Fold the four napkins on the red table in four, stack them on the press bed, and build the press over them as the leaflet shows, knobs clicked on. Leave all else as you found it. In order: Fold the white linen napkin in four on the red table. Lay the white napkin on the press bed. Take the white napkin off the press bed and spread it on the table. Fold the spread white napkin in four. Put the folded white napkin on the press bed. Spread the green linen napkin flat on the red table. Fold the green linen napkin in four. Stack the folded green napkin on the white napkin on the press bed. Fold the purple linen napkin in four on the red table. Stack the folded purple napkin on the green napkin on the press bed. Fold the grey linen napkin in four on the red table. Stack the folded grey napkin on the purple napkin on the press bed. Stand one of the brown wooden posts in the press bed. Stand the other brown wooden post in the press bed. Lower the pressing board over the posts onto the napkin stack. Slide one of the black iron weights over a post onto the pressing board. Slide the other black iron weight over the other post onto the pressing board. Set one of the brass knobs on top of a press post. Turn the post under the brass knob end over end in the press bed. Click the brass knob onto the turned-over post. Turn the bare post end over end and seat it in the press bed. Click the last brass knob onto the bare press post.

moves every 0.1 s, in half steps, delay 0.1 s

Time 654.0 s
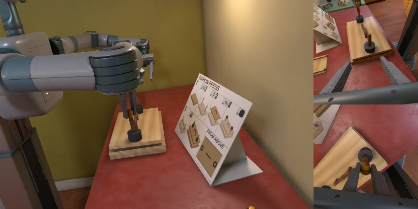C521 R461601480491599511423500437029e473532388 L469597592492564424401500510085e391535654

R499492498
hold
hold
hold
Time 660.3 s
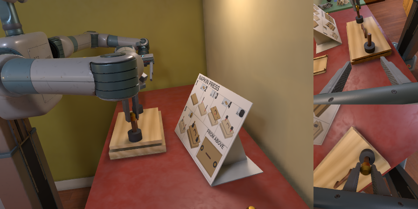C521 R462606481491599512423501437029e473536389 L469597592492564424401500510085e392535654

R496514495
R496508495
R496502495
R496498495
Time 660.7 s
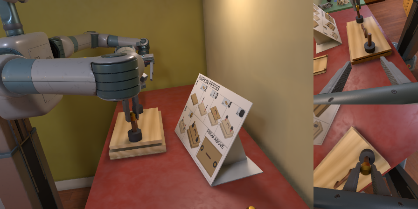C521 R462605481491599511423500437029e473536389 L469597592492564424401500510085e391535654

hold
R497498497500500500517
hold
hold
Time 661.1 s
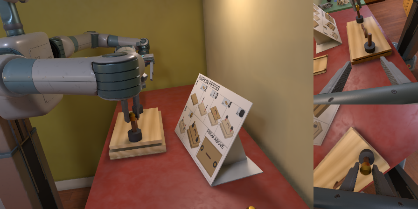C521 R462605481491599511423500437046e473536389 L469597592492564424401500510085e391535654

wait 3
R499492498497500499500
R499482498497500497500
R499468496494500496500
R499460496491498493496
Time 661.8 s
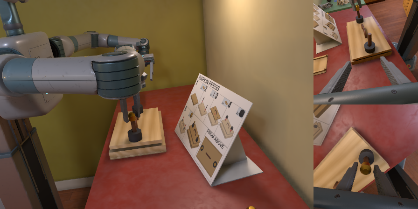C521 R462604481492599510423500437046e474534390 L469597592492564424401500510085e391535654

R501458496489498491500
R501460497488498489500
R499468498488500489500
R497474499490500491500
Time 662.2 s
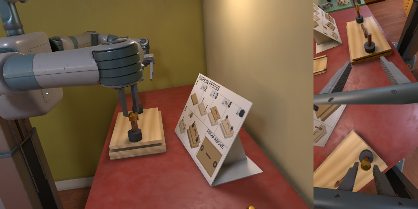C521 R463597481497600504423500436042e475527394 L469597592492564424401500510085e391535654

R497484499494500494500
R499492498497500497497
hold
hold
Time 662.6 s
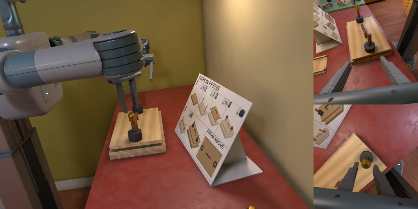C521 R463595481500600500423500436039e476525397 L469597592492564424401500510085e391535654

hold
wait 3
R497498497500500500461
hold
hold
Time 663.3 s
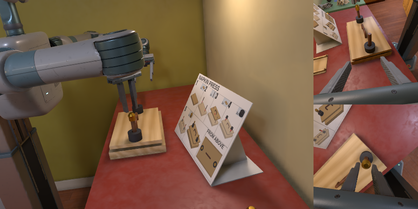C521 R463595481500600500423500436003e476524397 L469597592492564424401500510085e391535654

hold
R497504499
R497512499
R496514499
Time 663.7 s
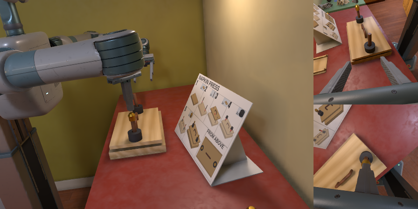C521 R463595481500600500423500436000e476525397 L469597592492564424401500510085e391535654

hold
hold
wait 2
R499500496
R499502496
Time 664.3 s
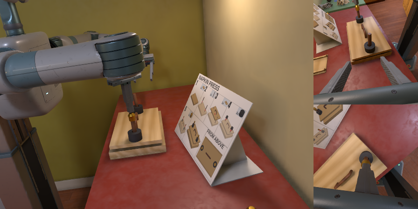C521 R462597481500600500423500436000e476526397 L469597592492564424401500510085e391535654

R499504496
R497506499
R497506499
R497504499
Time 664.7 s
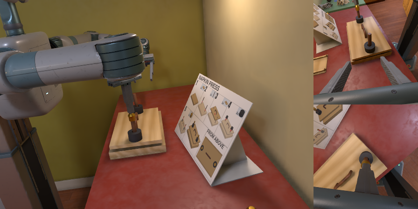C521 R462598481500600500423500436000e476527397 L469597592492564424401500510085e391535654

R497504499
R497506497
hold
R499498496
hold
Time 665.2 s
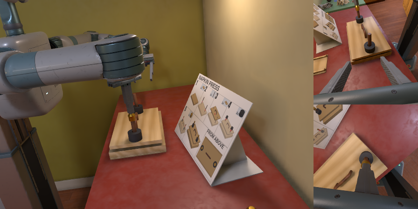C521 R462598481500600500423500436000e476527397 L469597592492564424401500510085e391535654

R499498498
hold
hold
hold
hold
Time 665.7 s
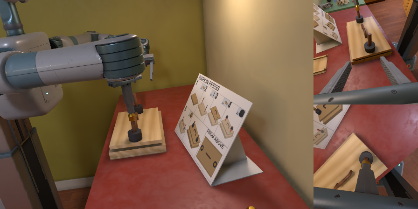C521 R463598481500600500423500436000e476527397 L469597592492564424401500510085e391535654

R497502497
R497506497
R497512497
R497518497
R499524496
R499530496
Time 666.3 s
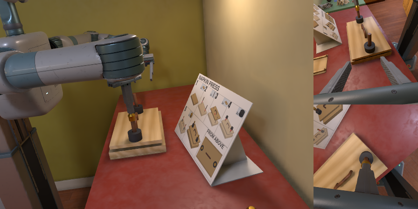C521 R462598481501600500423501436000e476527397 L469597592492564424401500510085e391535654

R499534496
R499538496
hold
R498540494
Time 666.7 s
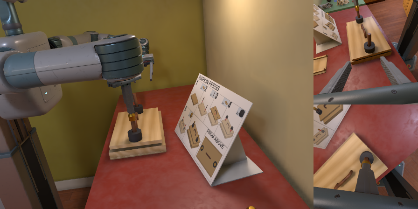C521 R463598481501600500423501436000e476527397 L468597592492564424401500510085e392535654

hold
hold
hold
hold
hold
hold
R496538495
hold
R496540495
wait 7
R497544492
R497548492
hold
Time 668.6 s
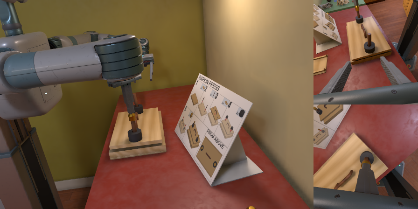C521 R463598481501600500423501436000e476528397 L468597592492564424401500510085e392535654

hold
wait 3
R496540493
R496532493
R496524495
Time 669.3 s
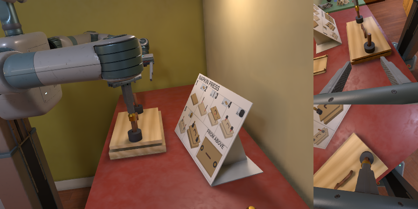C521 R463598481501600500423501436000e476528397 L469597592492564424401500510085e392535654

R496516495
R496508495
R496502495
R496494495
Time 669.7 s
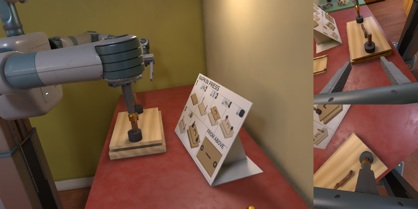C521 R463598481500600500423500436000e476527397 L469597592492564424401500510085e392535654

R497486497
hold
hold
hold
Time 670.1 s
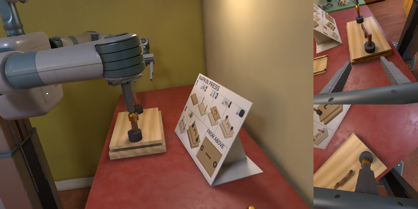C521 R463596481500600500423500436000e476526397 L469597592492564424401500510085e391535654

hold
hold
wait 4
R497500499500500500540
R497500499500500500540
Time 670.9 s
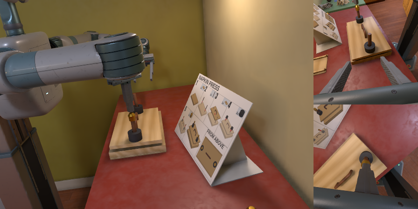C521 R463596481500600500423500436003e476526397 L469597592492564424401500510085e391535654

R497500499500500500540
R497500499500500500512
hold
hold
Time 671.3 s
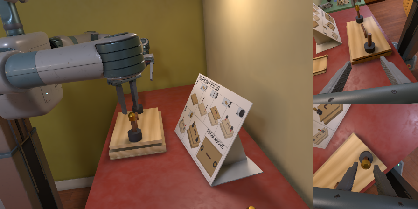C521 R462596481500600500423500436046e476526397 L469597592492564424401500510085e391535654

R499500496
hold
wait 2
R497516499
R497532499
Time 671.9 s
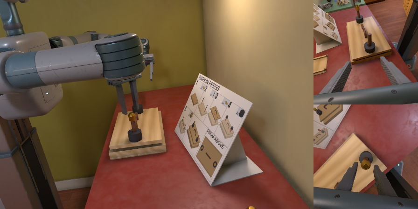C521 R463597481500600500423500436046e476527397 L469597592492564424401500510085e391535654

R497546499
R499548496
R499536496
hold
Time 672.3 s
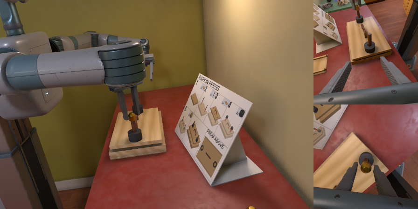C521 R463604481500600499423499436046e476532397 L469597592492564424401500510085e391535654

hold
hold
hold
R497498499502500499460
R497498499502500499460
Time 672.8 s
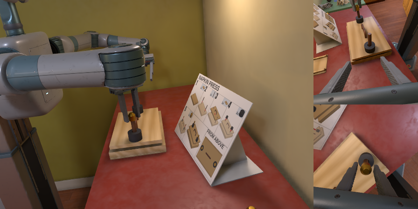C521 R463605481500600500423500436046e476533397 L469597592492564424401500510085e391535654

R497498499502500499466
hold
hold
hold
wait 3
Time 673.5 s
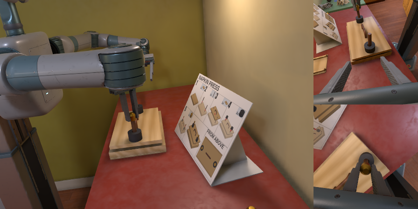C521 R463605481500600500423500436029e476533397 L469597592492564424401500510085e391535654

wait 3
R497496499
R497494499
R497490499
R497490497
R499488496
R499490496
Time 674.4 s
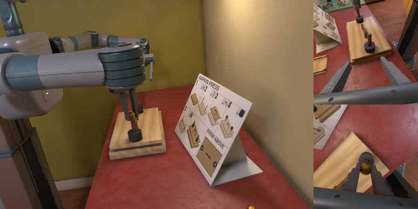C521 R462604481500600500423500436029e476532397 L469597592492564424401500510085e391535654

R499488498
R497490499
R497488499
R497490499
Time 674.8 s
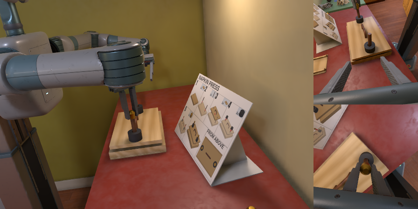C521 R463602481500600500423500436029e476531397 L469597592492564424401500510085e391535654

R499490498
R499490498
R499490496
R497488497
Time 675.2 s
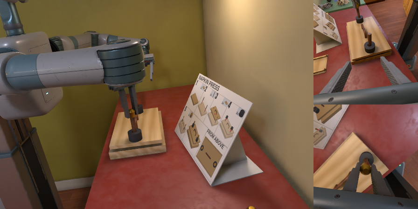C521 R463601481500600500423500436029e476530397 L469597592492564424401500510085e391535654

hold
hold
hold
hold
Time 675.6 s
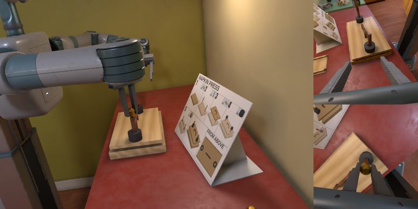C521 R463600481500600500423500436029e476529397 L469597592492564424401500510085e391535654

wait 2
R498478505
R496460514e503466522
R496448531
R495450546
R494462563
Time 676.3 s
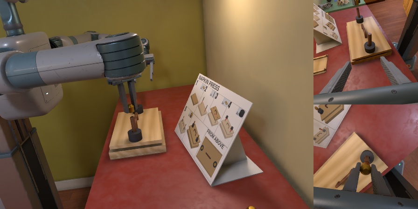C521 R462594484500600500423500436029e477524401 L469597592492564424401500510085e391535654

R495472578500502500500
R493480591
R492484600500504500500
R492488606
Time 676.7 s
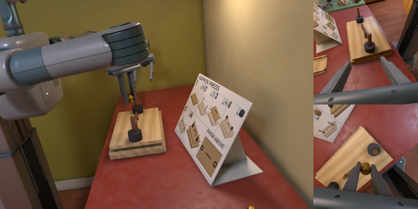C521 R462589497500600500422500437029e480521417 L469597592492564424401500510085e391535654

R493492608502504499500
R494494606
R495498601502504499500
R495502597
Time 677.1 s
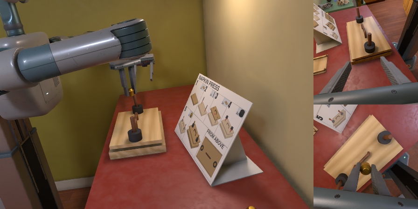C521 R461588515500600500421499438029e480520435 L469597592492564424401500510085e391535654

R497508596501504497500
R497514596501504497500
R498520594501506497500
R498522587502506499500
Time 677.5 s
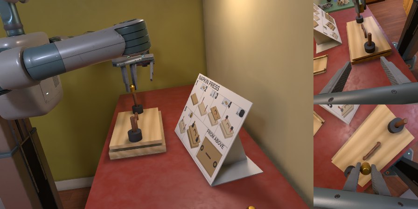C521 R461590531500600499420500440029e478522451 L469597592492564424401500510085e391535654

R500524578
R499522564502504499500
R500518549
R500510530
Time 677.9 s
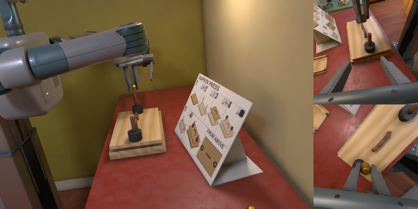C521 R461594544500600500418499442029e476525462 L469597592492564424401500510085e391535654

hold
hold
hold
hold
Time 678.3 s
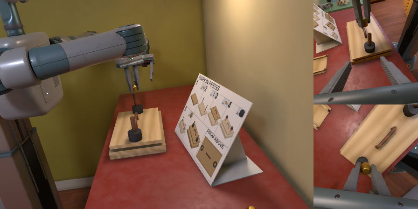C521 R461595547500600500418500443029e475525463 L469597592492564424401500510085e391535654

R494498506
R490500514
R485504524
R485510531
